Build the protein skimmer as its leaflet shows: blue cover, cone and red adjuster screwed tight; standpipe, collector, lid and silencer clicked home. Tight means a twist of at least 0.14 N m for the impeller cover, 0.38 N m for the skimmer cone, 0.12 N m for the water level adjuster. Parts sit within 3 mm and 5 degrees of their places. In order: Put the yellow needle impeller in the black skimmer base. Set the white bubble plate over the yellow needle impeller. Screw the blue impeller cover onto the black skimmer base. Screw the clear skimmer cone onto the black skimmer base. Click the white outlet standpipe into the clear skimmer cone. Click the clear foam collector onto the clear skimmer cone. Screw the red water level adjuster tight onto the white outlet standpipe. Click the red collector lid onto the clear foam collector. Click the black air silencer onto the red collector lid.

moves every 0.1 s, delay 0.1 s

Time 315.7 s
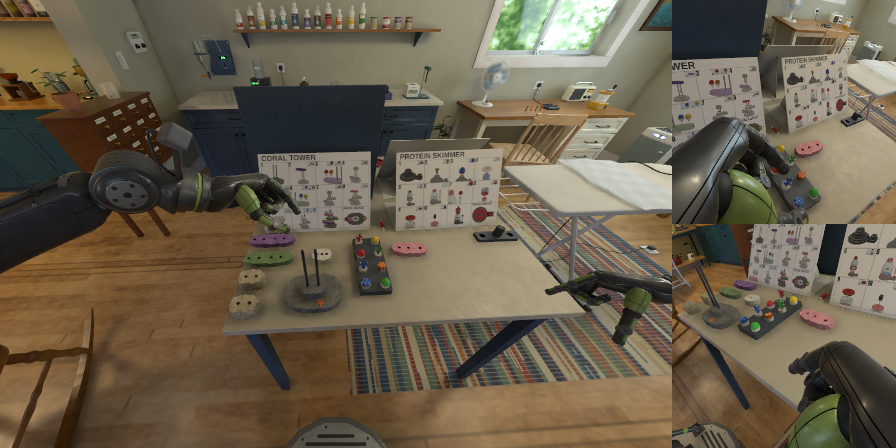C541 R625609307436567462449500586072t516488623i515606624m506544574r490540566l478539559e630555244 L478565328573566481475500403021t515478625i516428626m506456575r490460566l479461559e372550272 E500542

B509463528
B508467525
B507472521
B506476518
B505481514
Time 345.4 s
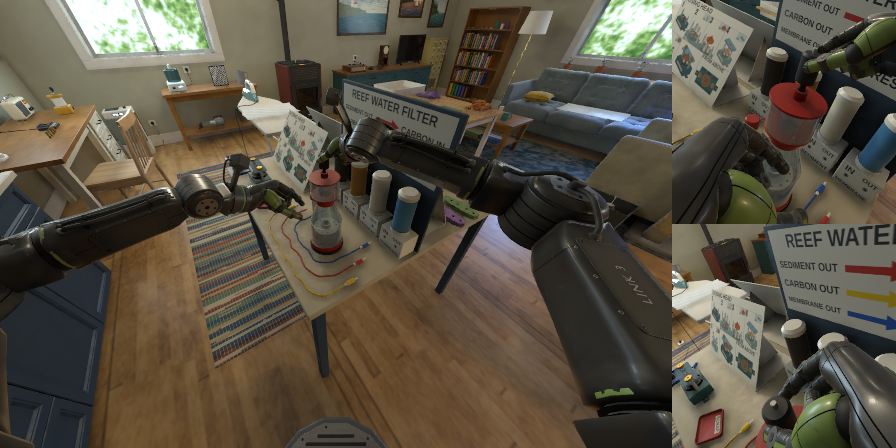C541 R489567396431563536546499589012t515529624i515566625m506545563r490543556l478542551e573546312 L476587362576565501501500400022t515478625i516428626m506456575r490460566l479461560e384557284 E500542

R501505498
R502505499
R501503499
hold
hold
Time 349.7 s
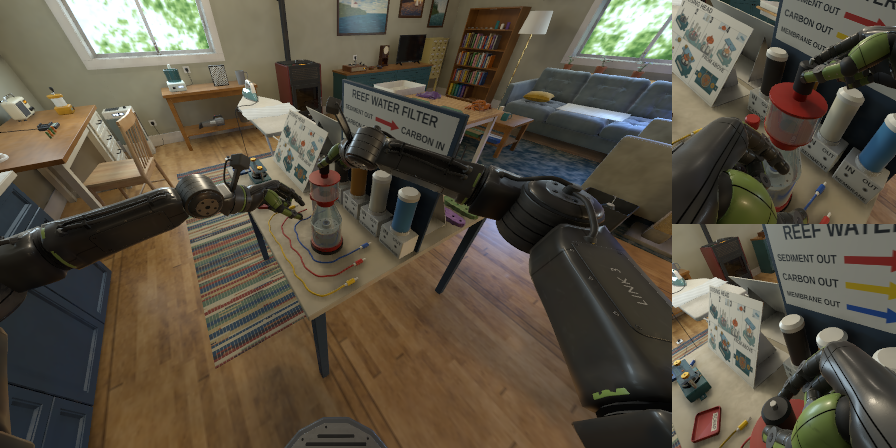C541 R489571396432564536546500589012t516528624i515566625m506545563r490543556l478542551e573548312 L476587362576565501501500400022t515478625i516428626m506456575r490460566l479461560e384557284 E500542

Rt502520494i503482494
Rt501500500i500499500
Rt500498500i500502500
Rt500496500i500504500
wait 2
Rt500497500i500499500m500499502r500499502l500499501
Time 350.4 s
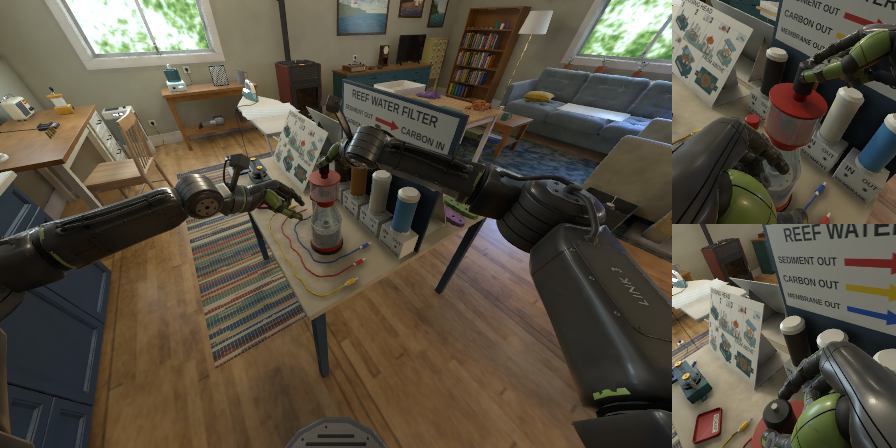C541 R489570396431563536546499589019t515524624i515570625m506545563r490543556l478542551e574548312 L476587362576565501501500400022t515478625i516428626m506456575r490460566l479461560e384557284 E500542

Rt500498500i500499500m500499506
Rt500499500i500500501r500498506l501498505
Rm500500506r500499504l501499503
Rt500501500i500501500m500500506l500499503
R503496497t500498500i500503500m500500505r500500502l500500502 L499499496500498500500t500503500i499497500
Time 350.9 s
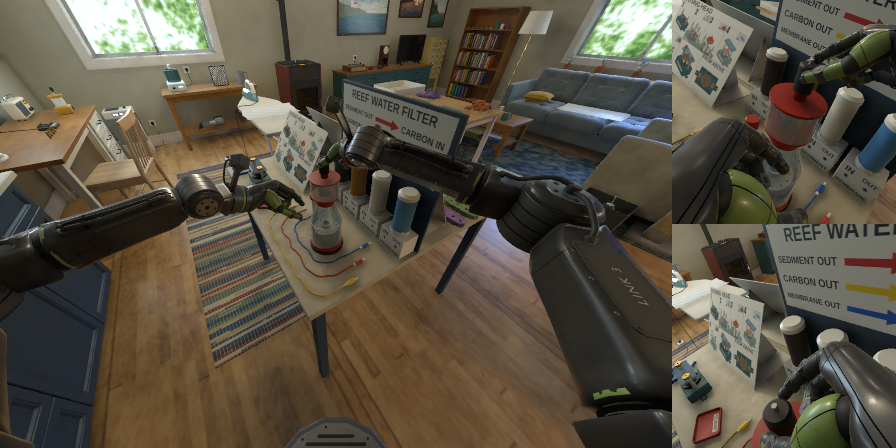C541 R489570396431563536546499589020t515522624i515570626m506544569r490541561l479540555e574548312 L476587362576565501501500400022t515478625i516428626m506456575r490460566l479461560e384557284 E500542

R508491495r500500502 L494499491500495500500
R516484490500499500500t500495500i500505500m500500502r500500502 L486499483500491500500t500506500i499495500
R524480483r500500502l501500502 L479499474500485499500
R530486474500497500500t500494500i500506500r500500502 L478499473500484499500i500498500
R534501466500493500500t500496500i500504500r500500502e545502480 L484498480500488499500
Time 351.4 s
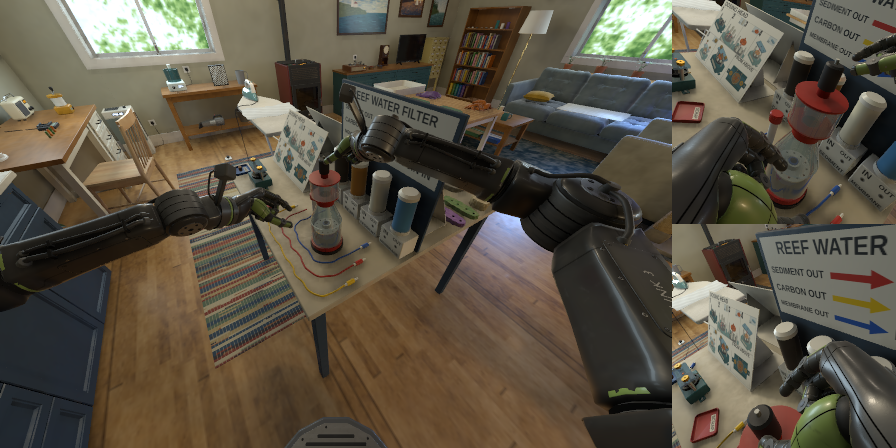C541 R497564391431563535545499589027t515518624i515576625m506543574r490541564l479539558e581546309 L468587354575564514519500402029t515484625i515423626m506456575r490460566l479461560e378558276 E500542

R536514463500491500500t500494500i500506500l500500501 L492499489500493500500
R536519462499491500500t500496500r500499501 L498500496
R534519462499491500500t500494500i500505500
R531517464500492500500t500496500
R525514469500493499500e531504471
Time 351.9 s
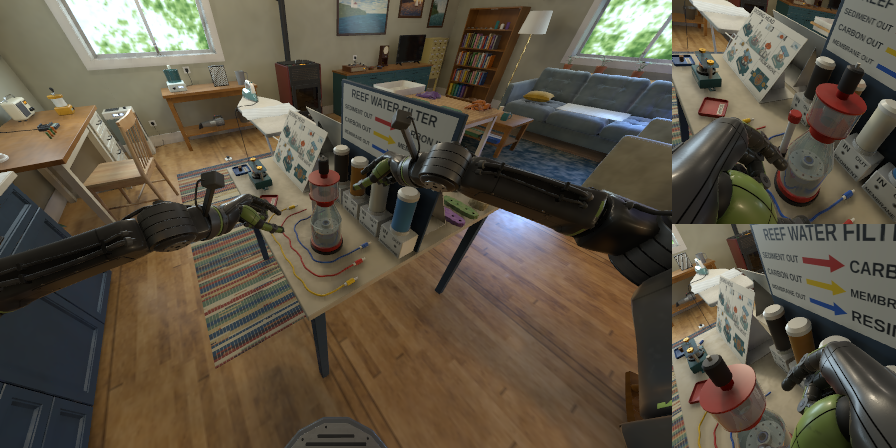C541 R515571371427563524531500595038t515510624i515583626m506543574r490540566l479539559e605550296 L464586351574564521527500404030t515484625i515422626m506456575r490460566l479461560e374559270 E500542

R517510478499495499500
R509505488499497500500 L500499499
R503502495
R501500499500499500500
hold
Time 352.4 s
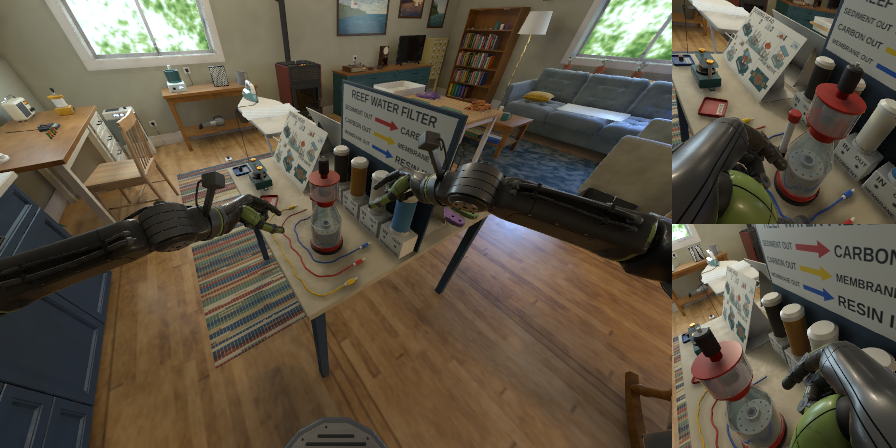C541 R521575363426564519525500597040t515509624i515584626m506543574r490540566l479539559e615552287 L464587351574564521527500404030t515484625i515422626m506456575r490460566l479461560e375559270 E500542

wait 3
L500498498
hold
hold
L500499499
hold
Rt500494500i500506500 Lt500505500i500495500
Rt500483500i500518500 Lt500517500i500483500
Rt500480498i500520498 Lt500525499i500476499
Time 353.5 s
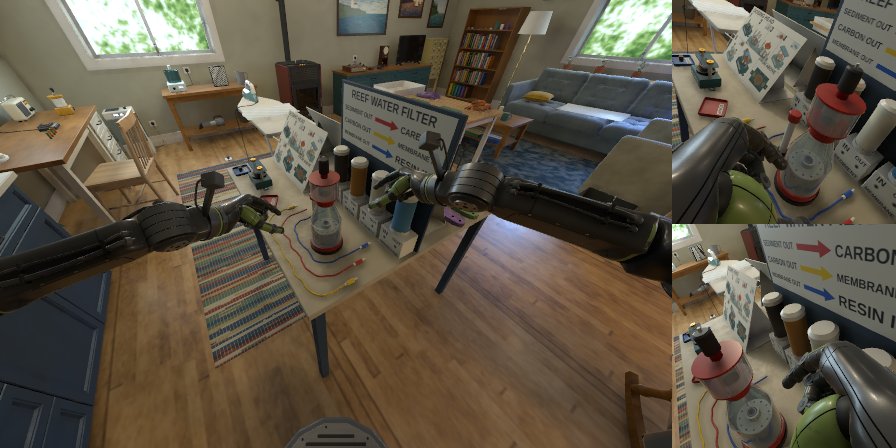C541 R521576363426564519525500597044t515506625i515587626m506543574r490540566l479539559e615552286 L464586351574564521527500404034t515487625i515420626m506456575r490460566l479461560e375559270 E500542

Rt500485498 Lt500523498
Li500487498
Ri500504499
hold
hold
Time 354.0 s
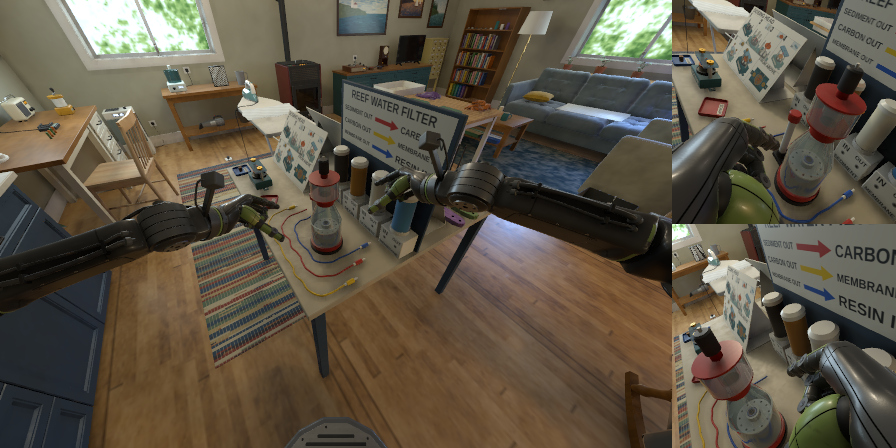C541 R521576363426564519525500597071t515488623i515603624m506543574r490540566l479539559e615552286 L464587351574564521527500404072t515512623i515395624m506456575r490460566l479461560e375559270 E500542

hold
hold
hold
hold
hold
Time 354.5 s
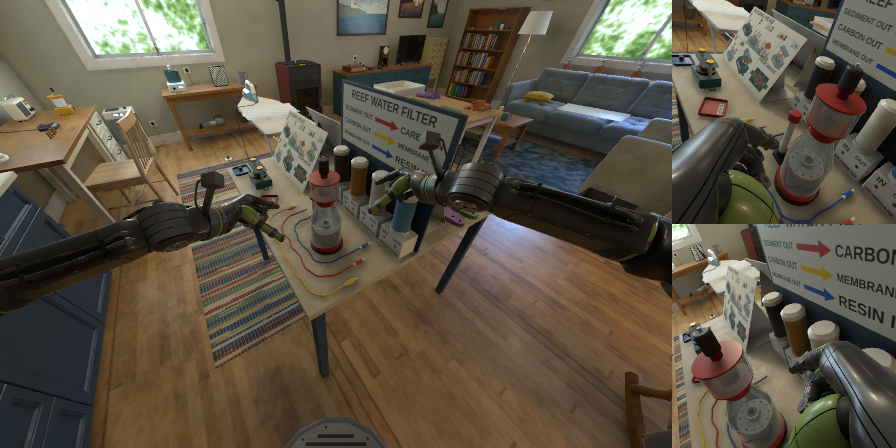C541 R521576363426564519525500597072t515488623i515606624m506543574r490540566l479539559e615552286 L464587351574564521527500404072t515512623i515394624m506456575r490460566l479461560e375559270 E500542

hold
hold
hold
hold
hold
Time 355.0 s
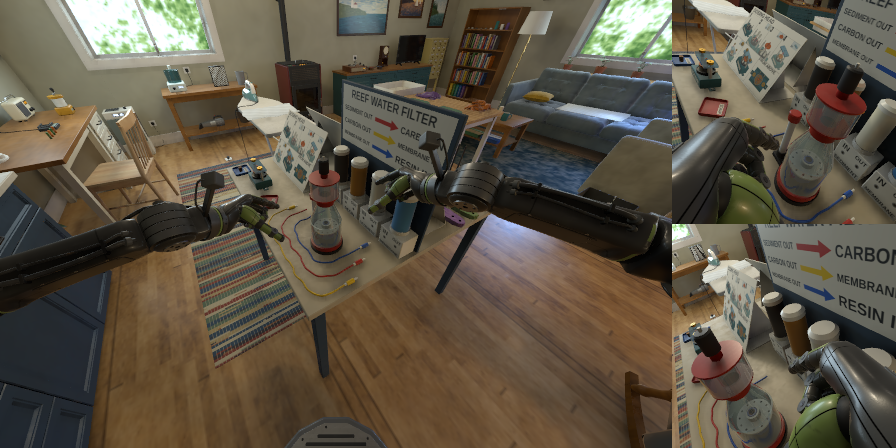C541 R521576363426564519525500597072t515488623i515606624m506543574r490540566l479539559e615552286 L464587351574564521527500404072t515512623i515394624m506456575r490460566l479461560e375559270 E500542

done
